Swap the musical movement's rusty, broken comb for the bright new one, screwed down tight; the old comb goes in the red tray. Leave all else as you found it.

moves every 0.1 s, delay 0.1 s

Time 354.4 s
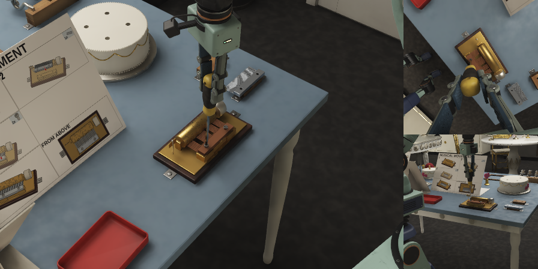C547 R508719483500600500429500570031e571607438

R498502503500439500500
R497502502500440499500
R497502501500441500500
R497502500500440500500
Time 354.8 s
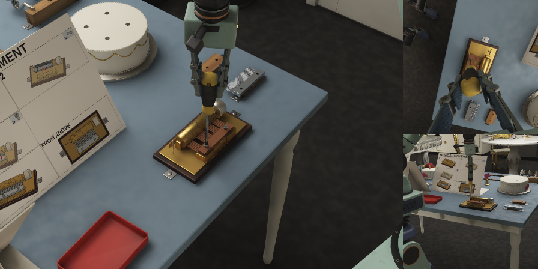C547 R507719484500600500401500488031e575611444

R497502500500443500500
R498502500500464500500
hold
hold
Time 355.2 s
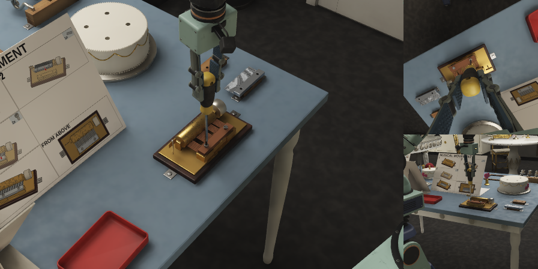C547 R506719484500600500428500430031e577614447

hold
R500498500
R500495500500503500500
R502495501500524500500e500497496
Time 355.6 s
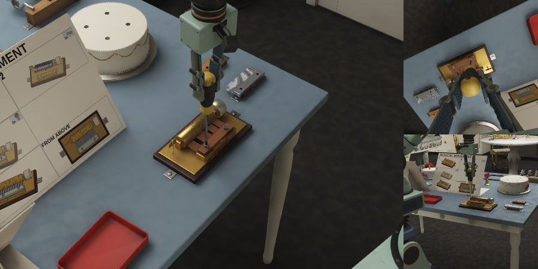C547 R506718484500600500427500432031e578613447

R503497501499547501500e496494492
R503499500499558501500
R503499499500559500500
R503500498500558500500
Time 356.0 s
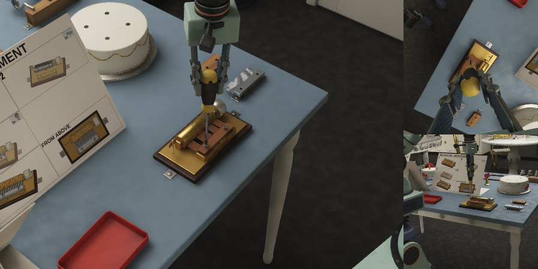C547 R507718484500600500400500505031e575610442

R503500498500558500500
R503500498499559500500
R502499497499559500500
R501499496500559500500
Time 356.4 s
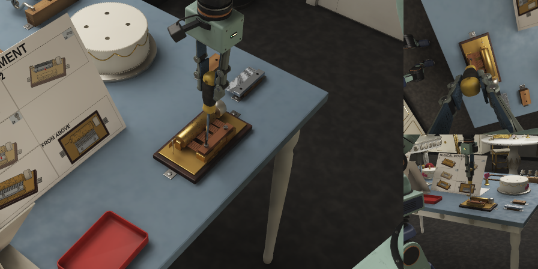C547 R508718483500600499440500580031e570606436

R499499496500559500500
R499500496499559500500
R499500497499559500500
R498500497500559500500
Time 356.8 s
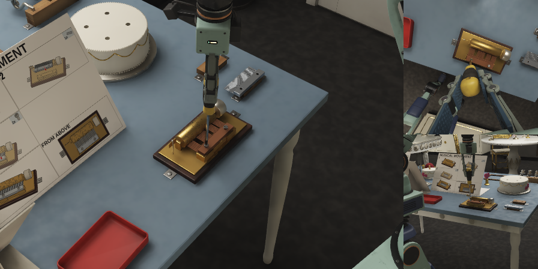C547 R508718481500600500525501597031e565605430

R497500497500559500500
R497500498500559500500
R496499500500559501500
R496499500500559501500
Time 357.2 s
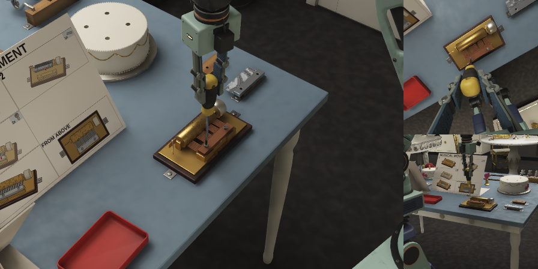C547 R506718480500600500592500540031e560604425

R497500501499559500500
R497501501499559500500
R496500502500560501500
R497499502500559500500
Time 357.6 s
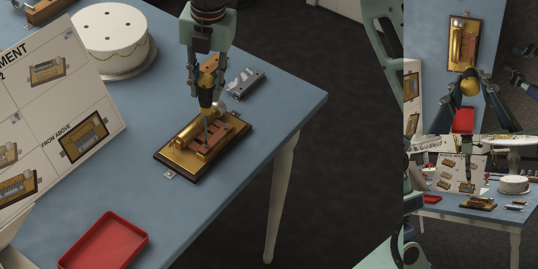C547 R505718481500600500588500453031e554605422

R499499503500558500500
R500500504500559500500
R500500504500560500500
R500500504500560500500
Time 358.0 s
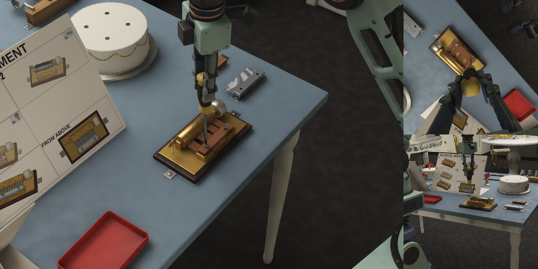C547 R505717483500600499518499402031e548607418

R501500503500559500500e490503494
R503500502500559500500
R503500502500555500500
R501501501500534500500
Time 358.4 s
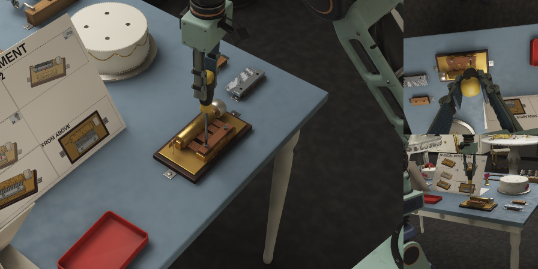C547 R505717484500600500437500423031e544609415

R500502501500512500500
R501504500
R500505500500496500500
R499504499500475500500
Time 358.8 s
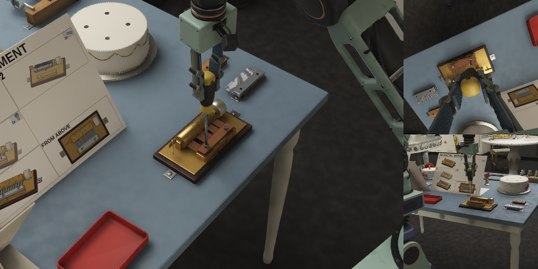C547 R506719484500600500430500428031e543610415

R497502498500453500500
R498502497500442500500
R498502497500440500500
R499502496500441500500
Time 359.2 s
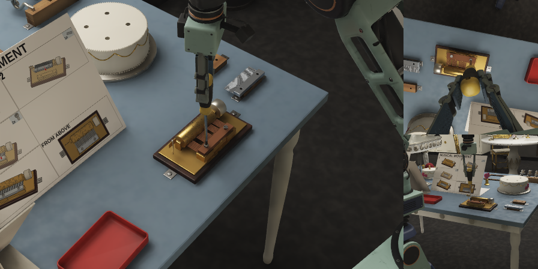C547 R505719483501600500501500400031e547608418

R500502496500440500500
R501502497499439500500
R501502497499440500500
R502502497499439500500
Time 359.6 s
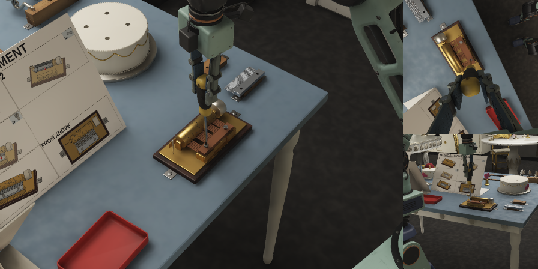C547 R505719481501600500579500439031e552606422

R503502497500440500500
R503502498500439500500
R503501499499440500500
R503501500499441500500
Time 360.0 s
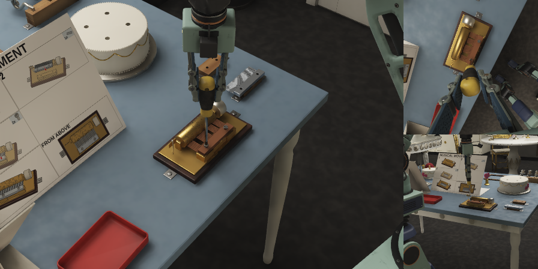C547 R506719480500600501597500524031e558604425

R503501500500444500500
R502501500500465500500
R501501500499488500500
R500501500499498500500
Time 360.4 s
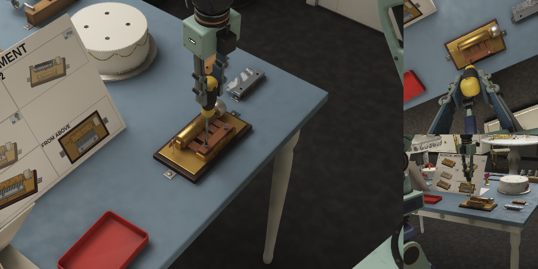C547 R507719481500600500572500570031e562604428

hold
R500500499
R500490499
R497480499500500501500
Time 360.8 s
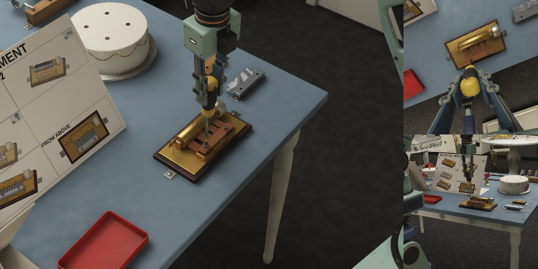C547 R507718480500600500571500570031e562604427

R484475495501499503500
R468478490503498504500
R455486486506497506500
R447493484508496509500
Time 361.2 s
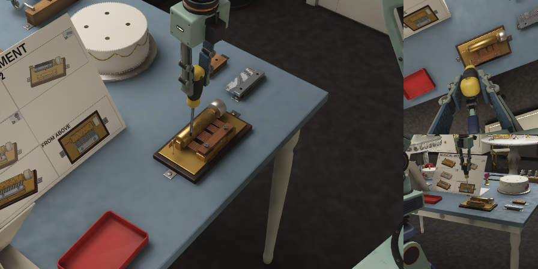C547 R495709476494600505569501572031e561602423

R445500483509496510500
R446508483509496510500
R450522484509495511500
R459534487509496510500
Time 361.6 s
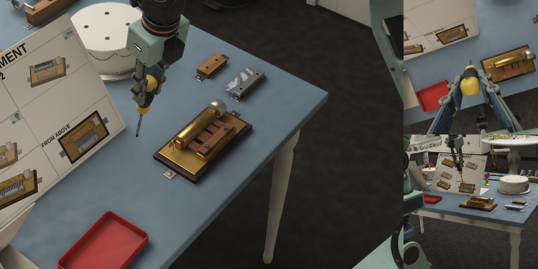C547 R472713469479596516564501577031e554603418

R473542492508497509500
R485544496506497507500
R494538499504498504500
R499528500502499502500
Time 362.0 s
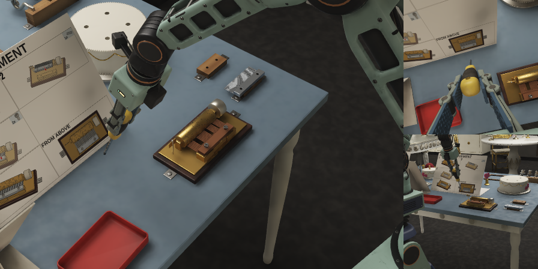C547 R464731466468592524561500579031e545609418

R504520498
R508518494
R514517489
R521521483
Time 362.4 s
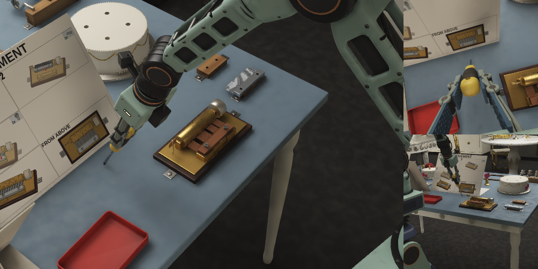C547 R466737464464590526561501580031e543610416

R524528481
R522531482
R518530485
R516529487
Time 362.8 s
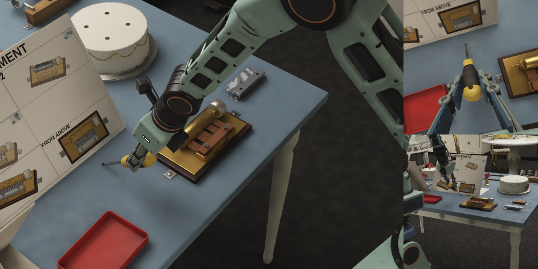C547 R476749457467591525561500580031e539612414

R513530489
R511532491
R508529494
R505524496
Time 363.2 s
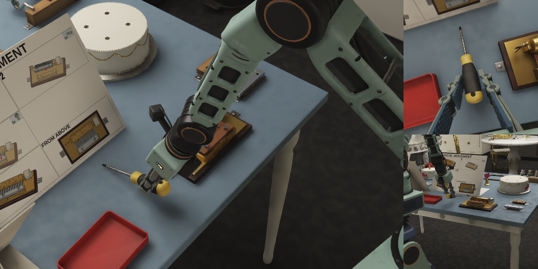C547 R480762453467591525561500580031e532618413

R503519497
R502515498
R501509499
hold
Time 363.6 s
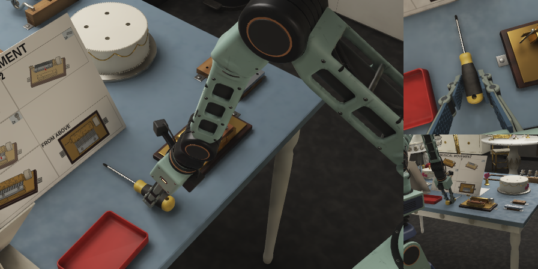C547 R481767453467591525561500579031e529623413

hold
R501504500500500500512
hold
hold
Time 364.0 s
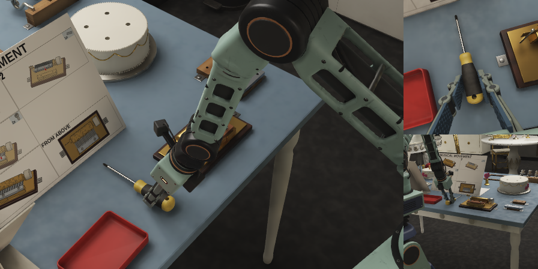C547 R482769452467591525561500579038e529623413

hold
R499499500
hold
hold
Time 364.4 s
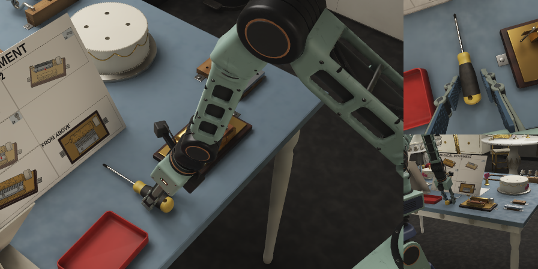C547 R481769453467591525561500579043e528623413

hold
R500486500
R501472501499500499494
R506458507
R513453515499500499487
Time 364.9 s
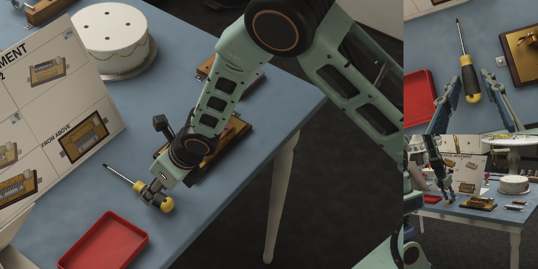C547 R482760453468592524561500579038e536615413

R522456525499500498500
R531466535498500498490
R537479543498500498500
R539490547498500497500
